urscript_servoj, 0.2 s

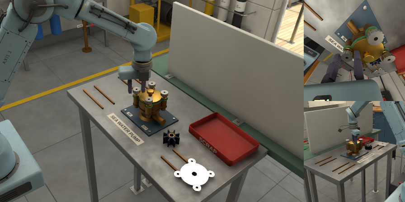R joints 8 28 -10 94 -13 69 79, 563 -133 118, 0 0 -100, 89 -47 0, 34. Torso joints 478. Base. Camera 31 -811 717, 52 61 -60, 78 -63 4
servoj([0.1335, 0.4960, -0.1794, 1.6370, -0.2275, 1.1985, 1.3802])
rq_move(135)
set_torso([0.478])
set_base([0.000, 0.000, 0.0000])

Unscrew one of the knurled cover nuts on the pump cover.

servoj([0.0547, 0.4983, -0.3103, 1.6524, -0.1543, 1.1982, 1.7851])
